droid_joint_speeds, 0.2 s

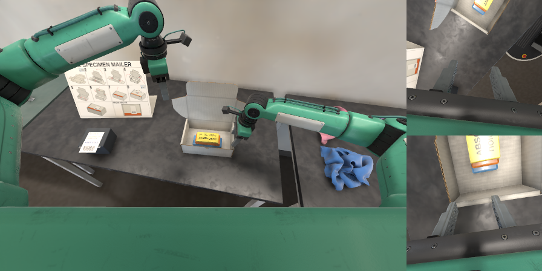R joints 66 44 -85 109 74 -74 -19, 522 -141 910, 1 21 -98, 99 -10 -1, 56. L joints 90 35 -77 105 94 -103 -4, 551 131 1155, 0 0 -100, -97 -26 0, 54. Torso joints 719. Base. Head 0 55. Camera 128 -1 1499, 57 0 -82, 0 -100 0

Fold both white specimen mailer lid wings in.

[0.04, 0.01, 0.02, 0.04, 0.01, -0.06, 0.03, 0.53, 0.09, -0.58, -0.12, -0.70, -0.10, 0.03, -0.92, 0.54, -0.026, 0.000, 0.000, 0.00, 0.00, 0.00]
